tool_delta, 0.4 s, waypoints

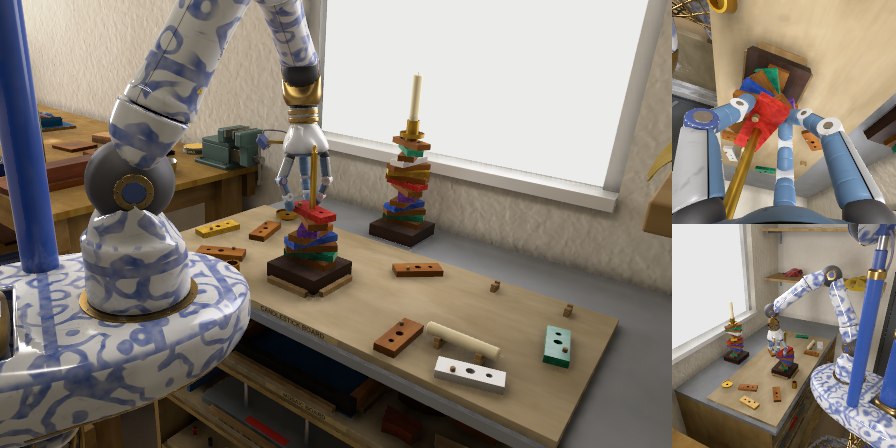R -37 333 1003, 10 99 -14, 75 2 66, 28, tips 0 -45 149, 8 7 147, -8 7 148. Base. Camera 499, 2 36 93, 100 -5 0

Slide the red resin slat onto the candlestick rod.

R506500489500500500526t500490498i518508498m482509498 B500500500
